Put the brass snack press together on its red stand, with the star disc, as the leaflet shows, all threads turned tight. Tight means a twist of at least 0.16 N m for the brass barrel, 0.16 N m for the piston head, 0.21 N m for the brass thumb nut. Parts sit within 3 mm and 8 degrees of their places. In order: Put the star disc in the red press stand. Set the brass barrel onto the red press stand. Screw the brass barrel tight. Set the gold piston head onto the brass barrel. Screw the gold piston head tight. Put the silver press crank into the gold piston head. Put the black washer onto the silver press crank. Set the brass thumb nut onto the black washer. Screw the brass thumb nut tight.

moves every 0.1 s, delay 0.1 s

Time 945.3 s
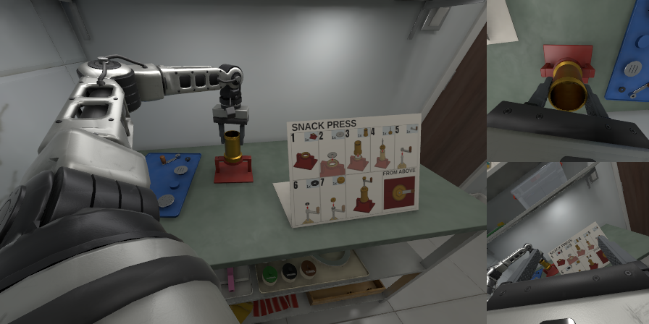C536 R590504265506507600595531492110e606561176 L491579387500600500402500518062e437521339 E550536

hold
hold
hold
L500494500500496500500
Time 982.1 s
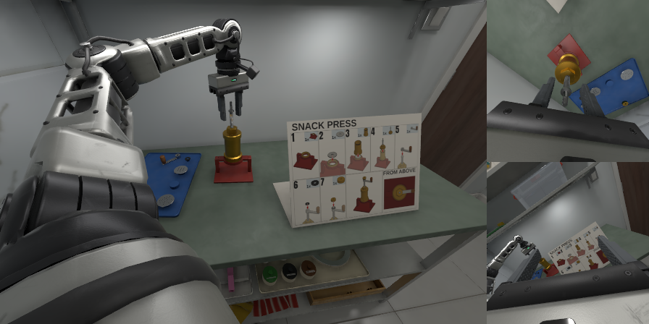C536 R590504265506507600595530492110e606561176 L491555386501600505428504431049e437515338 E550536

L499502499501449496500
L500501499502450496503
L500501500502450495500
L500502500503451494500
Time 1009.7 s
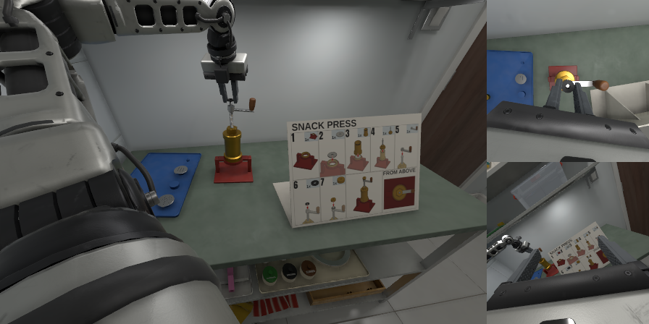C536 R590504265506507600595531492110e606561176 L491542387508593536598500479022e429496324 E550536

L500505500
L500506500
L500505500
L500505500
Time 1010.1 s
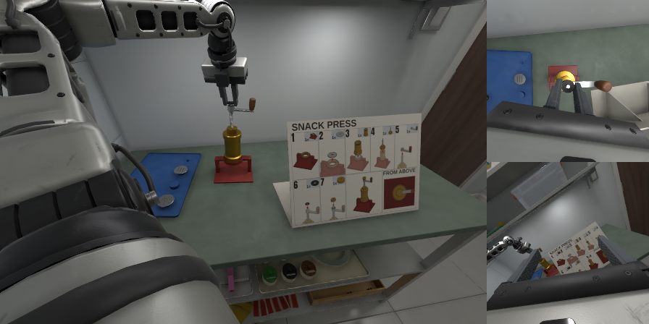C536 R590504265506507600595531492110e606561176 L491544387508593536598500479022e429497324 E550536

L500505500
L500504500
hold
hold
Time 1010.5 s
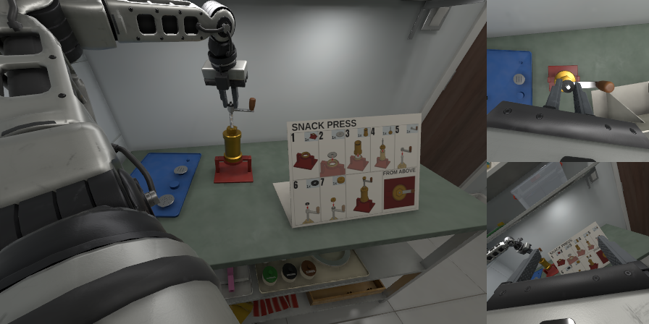C536 R590504265506507600595531492110e606561176 L491546387508593536598500479022e429497325 E550536

L500501500500500500518
hold
L500501500
hold
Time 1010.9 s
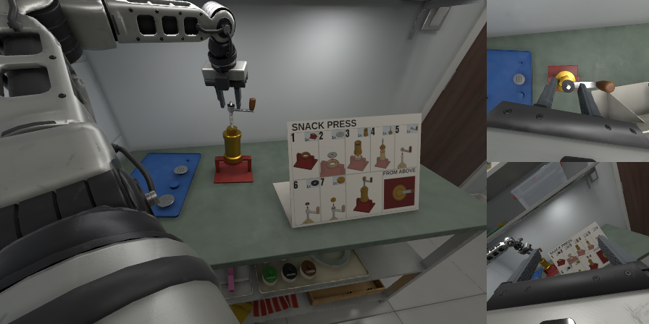C536 R590504265506507600595531492110e606561176 L491546387508593536598500479040e429497325 E550536

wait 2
L500498497
L499496494
L497492488
L495490482499500500500
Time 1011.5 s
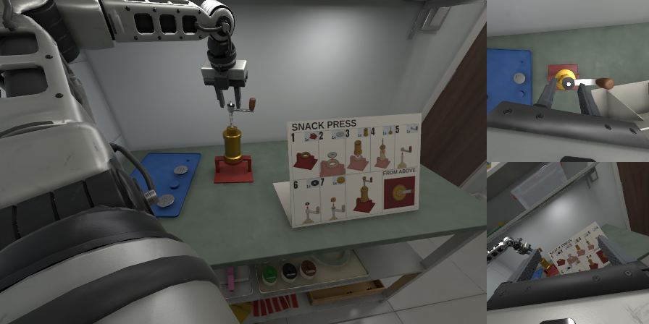C536 R590504265506507600595531492110e606561176 L491545386508593536598500479040e428497324 E550536

L491492476498498500500
L486498473497495500500
L477509475496490500500
L468520480495485500500
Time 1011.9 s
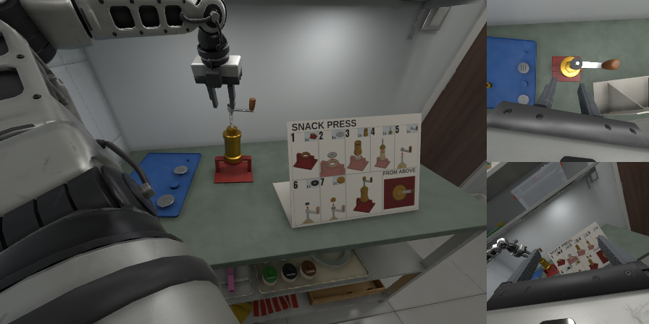C536 R590504265506507600595531493110e606561176 L486543375506594534599499484040e422498320 E550536

L460529487495479500500
L455534492495475499500
L452536495495473500500
L452536495496473500500
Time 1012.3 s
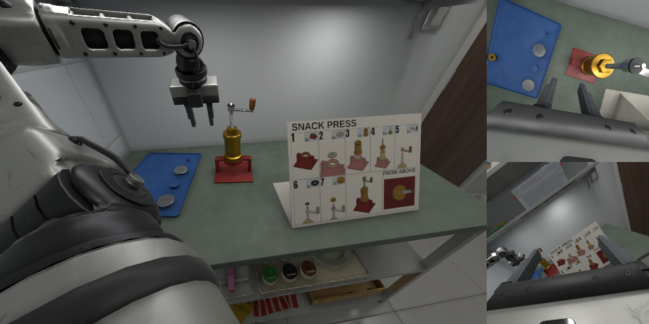C536 R590504265506507600595531493110e606561176 L468556370498596528599498516040e413501312 E550536

L452536495498473501500
L452535494498473502500
L452535494499473502500
L452536495500473502503
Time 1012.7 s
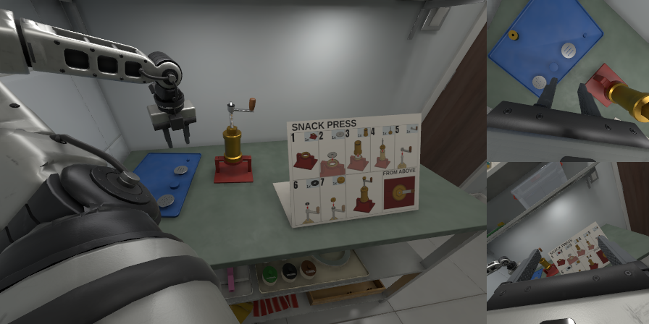C536 R590504265506507600595531493110e606561176 L448571368486597521584500554040e410499305 E550536

L452536495500473503500
L451535495501473504500
L452535495502473504500
L453534495503474504500
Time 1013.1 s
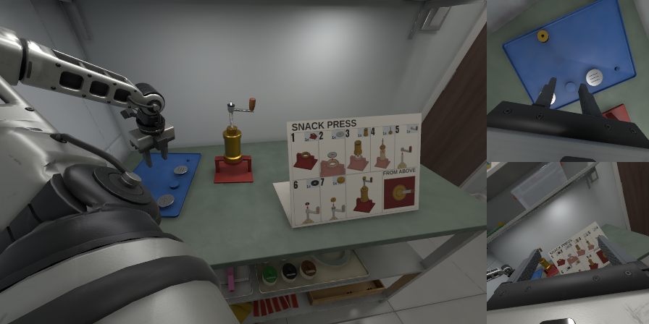C536 R590504265506507600595531493110e606561176 L427587366475596514556502583043e410498304 E550536

L453531495503477504500
L455528495503481503500
L459521496502487502500
L466514497501493502500
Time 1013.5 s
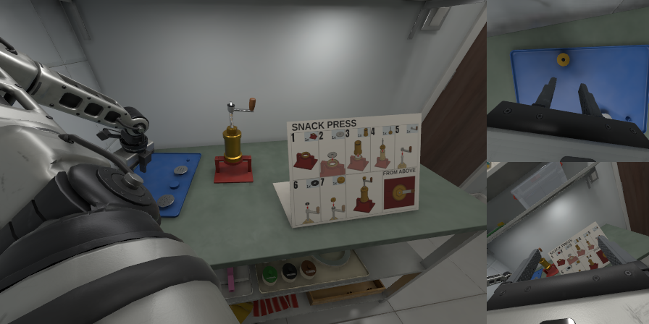C536 R590504265506507600595530493110e606561176 L407600364467594509527500596043e410500307 E550536

L476508498500497501500
L485504498
L493501499
hold
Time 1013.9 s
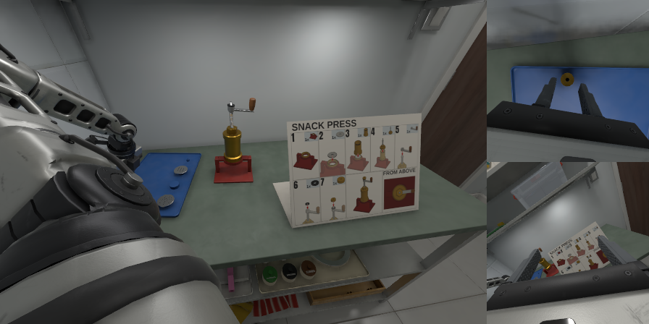C536 R590504265506507600595530493110e606561176 L398603363466594507522500597043e409502307 E550536

hold
L500503500
L499506501
L498511501
L497514501
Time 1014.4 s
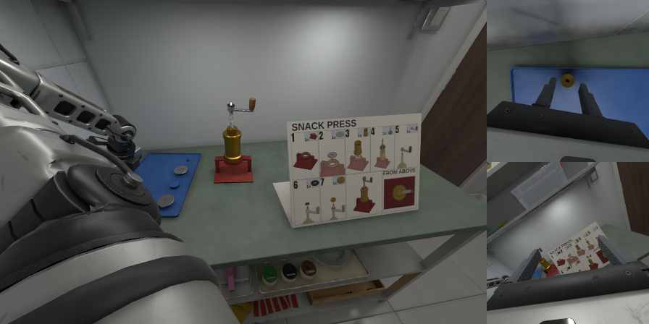C536 R590504265506507600595531492110e606561176 L397604363466594508523500597043e409502308 E550536

L497514501
L497512501501500500500
L498509500
L499506500
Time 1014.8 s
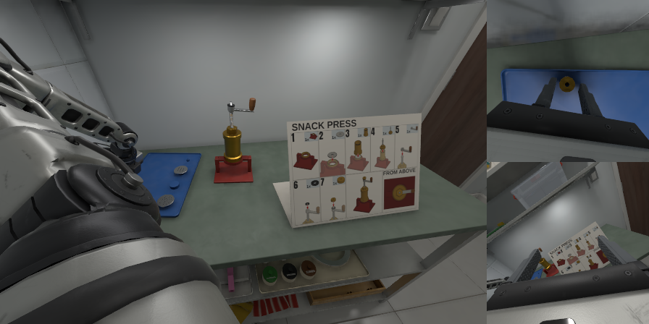C536 R590504265506507600595531493110e606561176 L396610364466594508522500597043e410505311 E550536

hold
hold
L500500500500500500478
hold
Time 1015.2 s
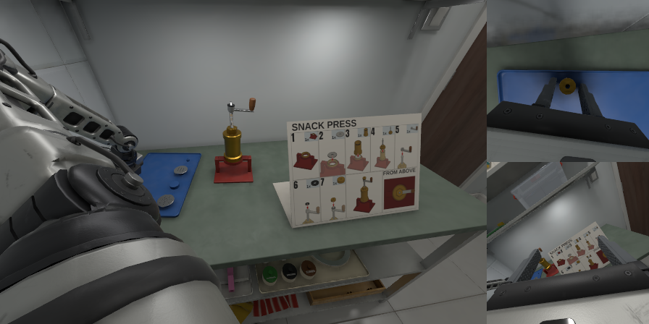C536 R590504265506507600595531492110e606561176 L396611364466594508522500597043e410506311 E550536

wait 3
L500500500500500500492
hold
hold
L500497500
L500494500
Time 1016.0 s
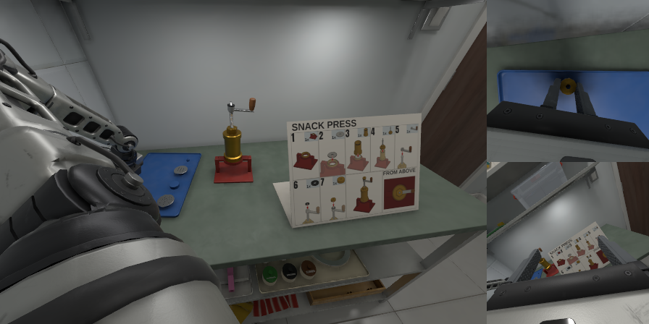C536 R590504265506507600595531492110e606561176 L396611364466594508522500597028e410506311 E550536

L502487500500501500500
L505479501499502500500e497491489
L512472502499506499500
L521469503499510498500
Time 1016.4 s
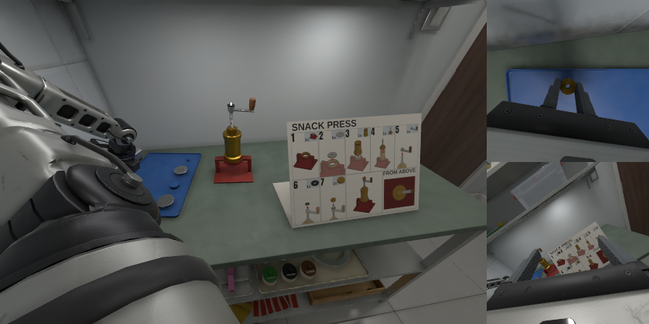C536 R590504265506507600595531492110e606561176 L397605364466594508525500597028e409504309 E550536

L531468504498515497500
L539469505497518497500
L543470506497520497500
L544471507498521497500
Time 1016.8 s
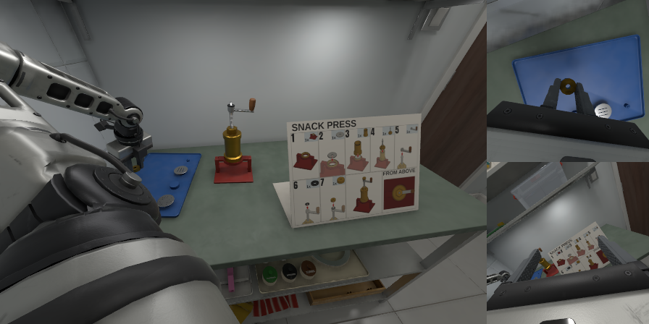C536 R590504265506507600595530492110e606561176 L412591366472595513547502588028e409498303 E550536

L545471507499522497500
L545470506499522497500e499501497
L545470506499522498500
L545470506500522498500
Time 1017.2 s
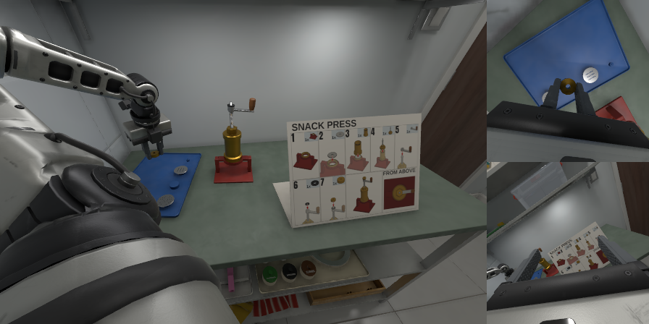C536 R590504265506507600595530492110e606561176 L431578368481596518573501569028e409495301 E550536

L545471507500522498500
L545471507500522498500
L545470507501521499500
L545470506502521499500
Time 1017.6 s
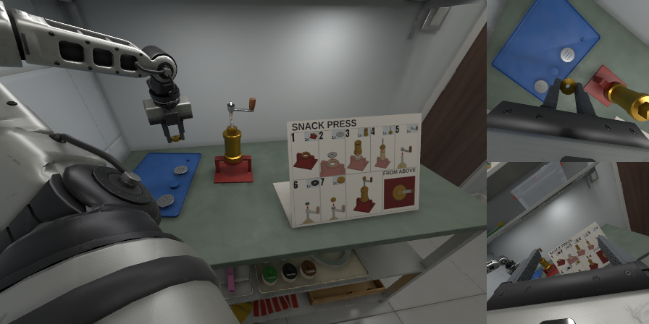C536 R590504265506507600595530492110e606561176 L450565371490597523591499542028e410496303 E550536

L545470506503522499500
L545470507503522500500
L545470507503522500500
L545471506504521500500
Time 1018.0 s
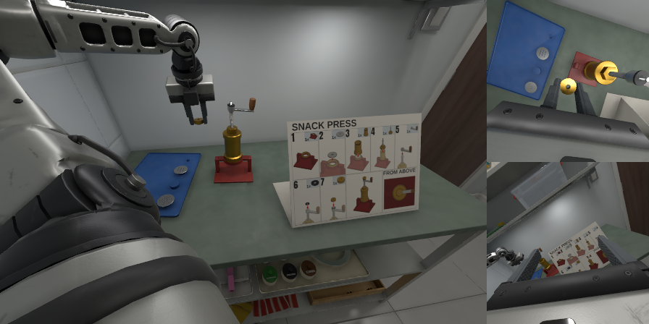C536 R590504265506507600595530492110e606561176 L470552374498596529599499510028e414498311 E550536

L541473505504519500500
L535476505504517500500
L525483504503512500500
L515489502502507500500
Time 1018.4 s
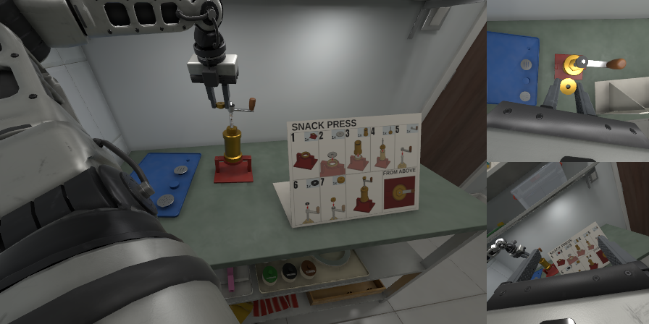C536 R590504265506507600595531492110e606561176 L486541376506594533599500483028e421497318 E550536

L507494501
hold
hold
L500500500
L500500500500501500500
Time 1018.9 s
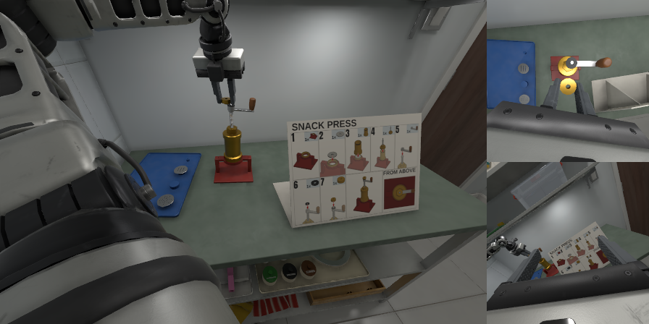C536 R590504265506507600595530492110e606561176 L489539376507594534598500479028e424495319 E550536

hold
L500500500500500500500
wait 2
L500500503
L501500508
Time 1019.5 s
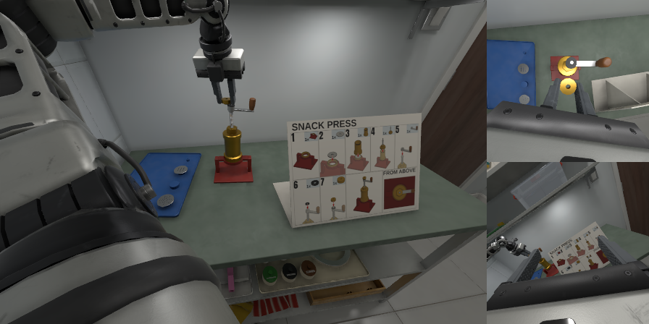C536 R590504265506507600595531492110e606561176 L489539376508594534598500479028e424495319 E550536

L503500514
L504500518
L504500520
L504501518
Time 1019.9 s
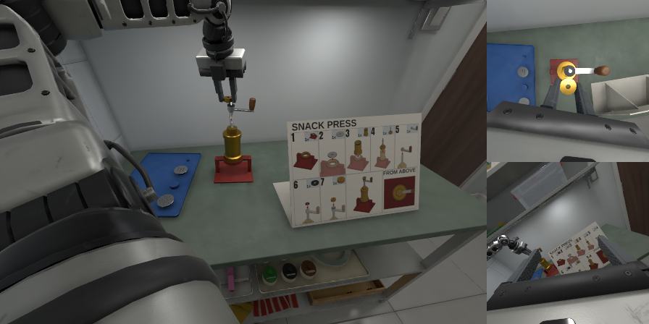C536 R590504265506507600595531492110e606561176 L490539382507594534598500479028e427495321 E550536

L503501512
L502501506
L501500502
hold
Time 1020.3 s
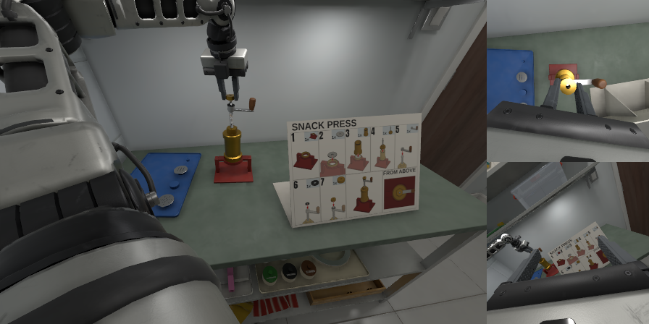C536 R590504265506507600595531492110e606561176 L491540387507594534598500479028e431494324 E550536

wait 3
L499501500
L499502500
L500503500
L500504500
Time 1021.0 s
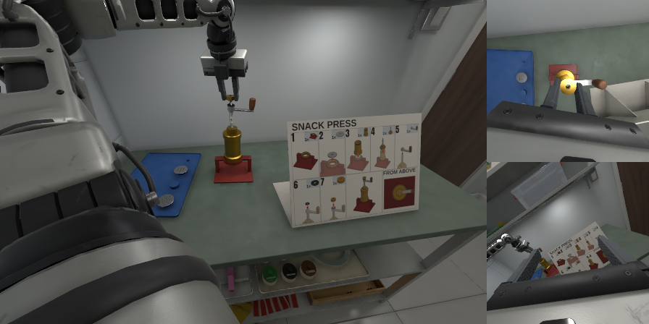C536 R590504265506507600595531492110e606561176 L491540387508594534598500479028e431495324 E550536

L500505500
L500504500
L500503500
hold
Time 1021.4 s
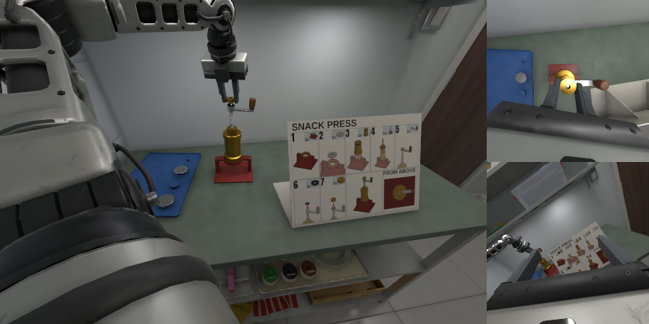C536 R590504265506507600595531492110e606561176 L491542387508594534598500479028e430495324 E550536

hold
L500501500500500500519
hold
L500500500
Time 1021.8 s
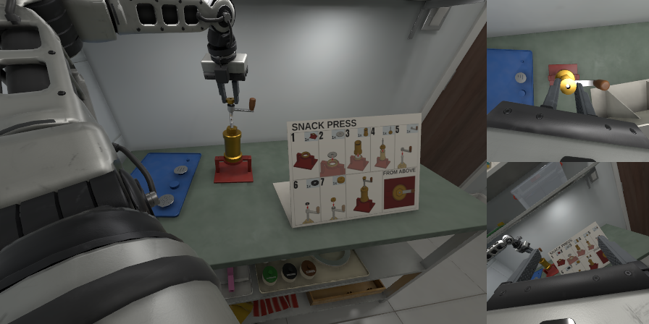C536 R590504265506507600595531492110e606561176 L491542387508594534598500479036e430495324 E550536

hold
hold
L500501500498497499500
L500502500496494499500
L500503500491488499500
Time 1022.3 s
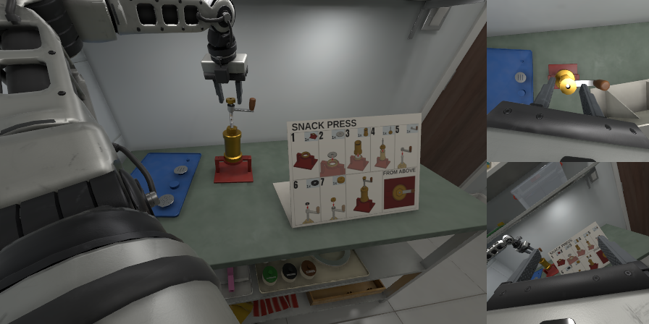C536 R590504265506507600595531492110e606561176 L491542387508594533598499480047e431495324 E550536

L500503500488483498500
L500504500485478498500
L500504499483473499500
L500504499485468499500
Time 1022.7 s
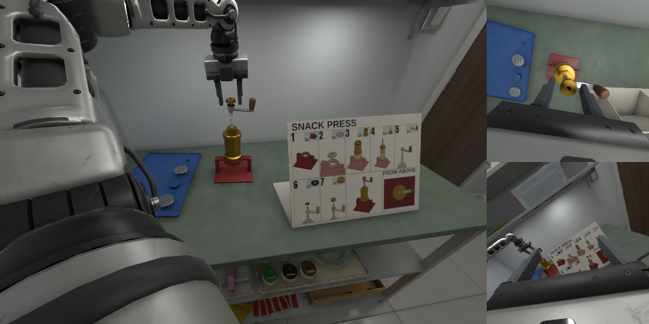C536 R590504265506507600595531492110e606561176 L491544387504598518600496505047e438493327 E550536

L500503499489464500496
L500501500493458499500
L500501500497453499497
L500500500499450500500e506494498
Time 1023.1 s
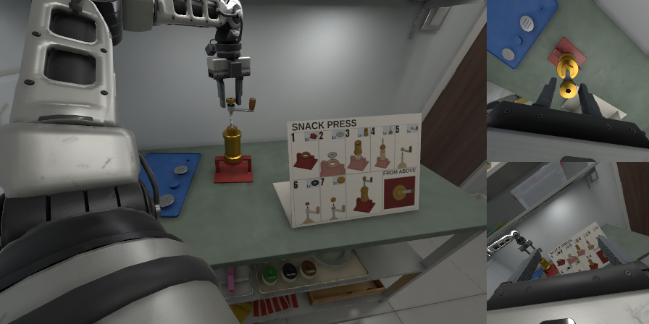C536 R590504265506507600595531492110e606561176 L491545387500600501583499556043e447491329 E550536

L500500500500449500500
L500500500500448500500
L500500500500448500500e505494496
L500500500500453500500e502498499
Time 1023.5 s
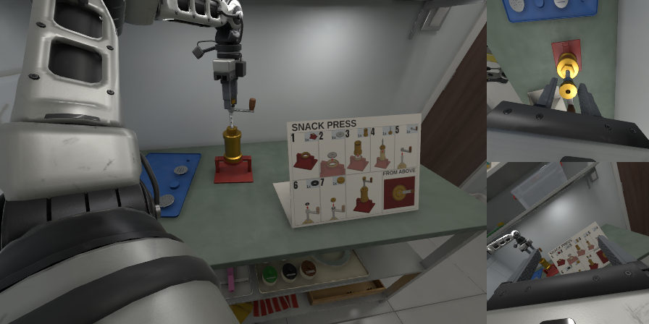C536 R590504265506507600595530492110e606561176 L491545387500600500522500597040e450488327 E550536

L499500500500460500500
L500500500500471500500
L500500500500482500500
L500500500500491500500
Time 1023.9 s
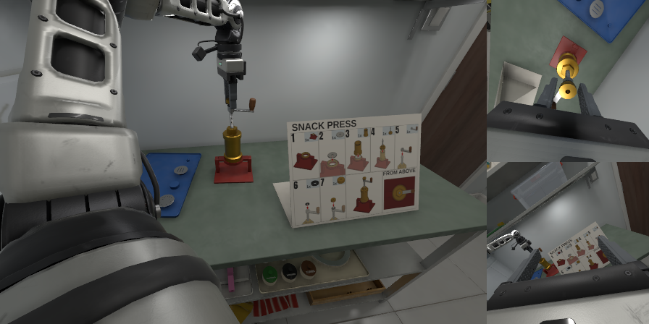C536 R590504265506507600595530492110e606561176 L491545387500600501464499593040e451486327 E550536

hold
hold
hold
L500500500500501500481
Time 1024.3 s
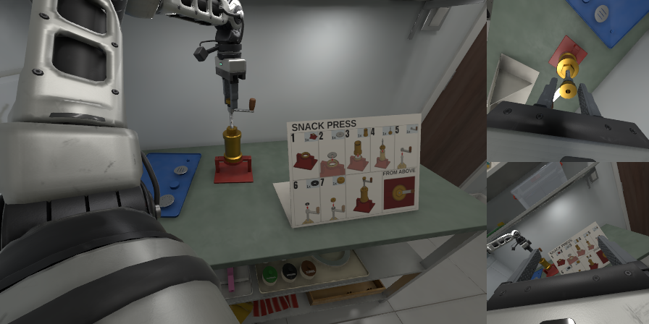C536 R590504265506507600595531492110e606561176 L491545387500600501457499590040e452486326 E550536

hold
hold
hold
L500500500500512500491
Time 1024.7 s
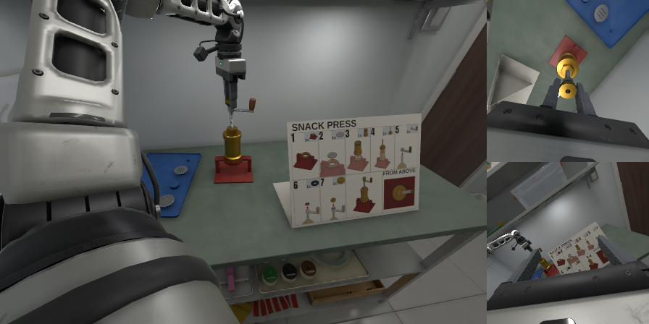C536 R590504265506507600595531492110e606561176 L491545387500600501457499590029e452486326 E550536

L500500500500534500500
L500500500500551500500
L500501500500556500500
L500501500500556500500
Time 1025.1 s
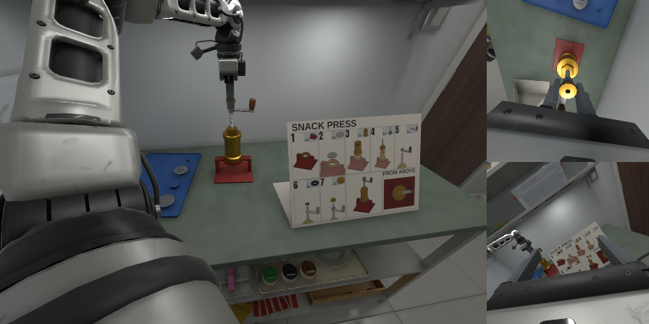C536 R590504265506507600595531493110e606561176 L491545387500600501510499600029e450488328 E550536

L500501500500556500500
L500501500500557500500e493512506
L500501500500557500500
L500501500500556501500
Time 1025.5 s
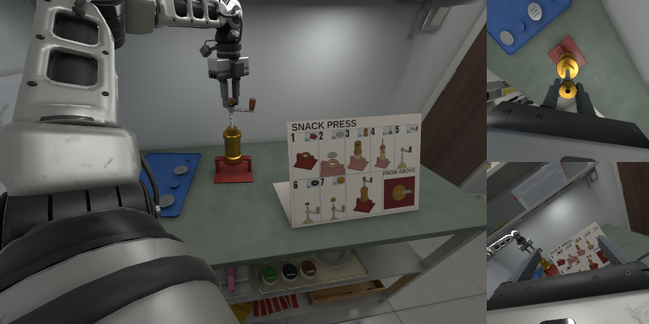C536 R590504265506507600595530492110e606561176 L491545387500600500580499560029e446492330 E550536

L500501500500556501500
L500501500500557500500
L500501500500557500500
L500501500500556501500
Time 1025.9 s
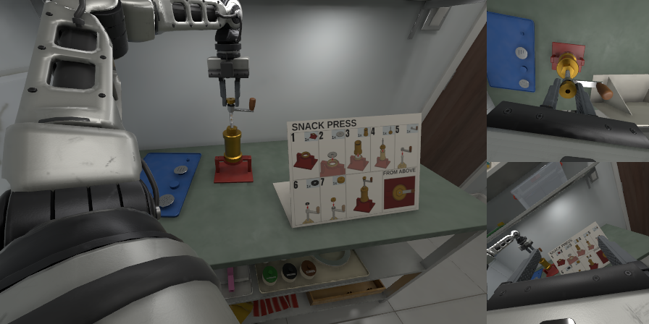C536 R590504265506507600595531493110e606561176 L491545387501600500598500480029e445496332 E550536

L500501500500556501500e496510505
L500501500500557500500
L500501500500557500500
L500501500501556500500
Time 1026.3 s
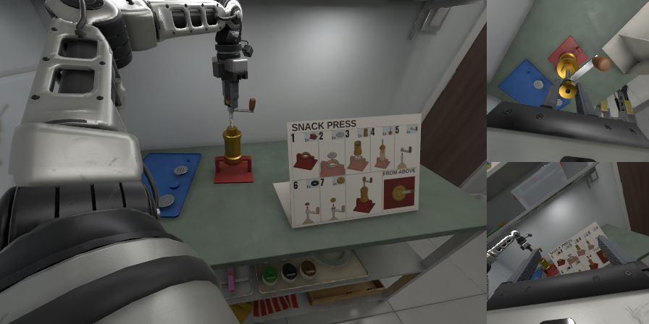C536 R590504265506507600595531493110e606561176 L491546387500600500551500414029e443500333 E550536

L500501500500556500500
L500501500500557500500
L500501500500557500500
L500501500500557500500
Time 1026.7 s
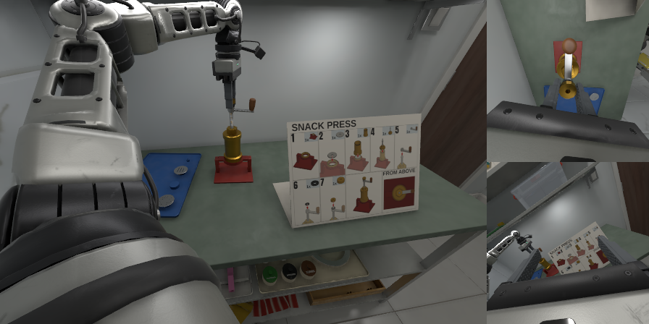C536 R590504265506507600595531493110e606561176 L491546387500600500471500404029e443501334 E550536

L500501500501556500500e498506502
L500501500501556500500
L500501500500557500500
L500501500500552500500
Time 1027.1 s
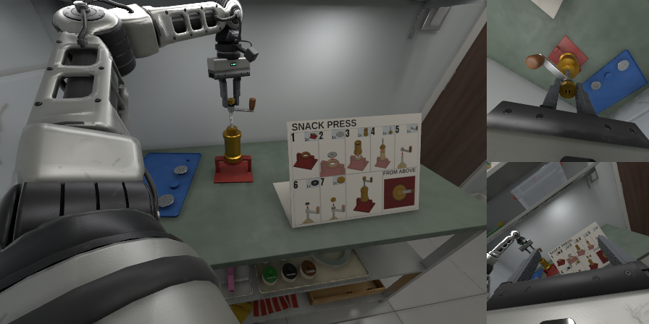C536 R590504265506507600595530492110e606561176 L491545387500600500410500457029e442503335 E550536

L500501500500542500500
L500501500500528500511e499505502
L500501500500513500500
L500500500
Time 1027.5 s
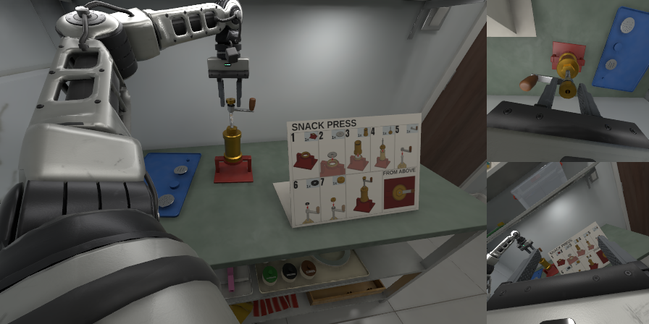C536 R590504265506507600595531492110e606561176 L491546387500600500400500510040e442505336 E550536

hold
hold
hold
L500500500500476500500
